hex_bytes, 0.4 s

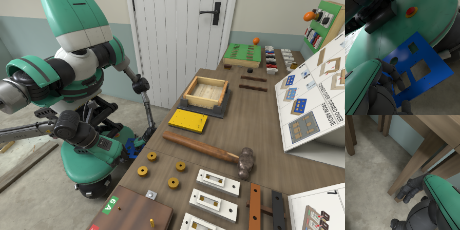R -227 496 381, -22 95 23, 97 24 -8, 38, tips 15 21 125, 24 73 125, 6 73 125, -10 40 66, -21 39 60. L -242 923 774, -1 100 -2, 100 0 -9, 13, tips 18 -23 108, 20 -56 109, 6 -45 62, -10 -43 56, -22 -42 51. Base. Camera 1185, -1 62 78, 100 2 0

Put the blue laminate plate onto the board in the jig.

9078F5B519769D0ADF9AB800800800800800800800800800800800800800800800800800800800800800FFF800800800800800800800800800800800800800800800800800800
